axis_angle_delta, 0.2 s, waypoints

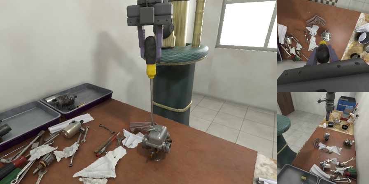R 539 239 348, 0 3 -100, -37 93 3, 33. Camera 926 498 437, -71 -57 -41, -61 79 -3

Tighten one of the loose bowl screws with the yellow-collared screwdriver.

position: 0.3 -0.2 -0.2; rotation: -0.01 0.04 -1.00 12.0; gripper: 2.3
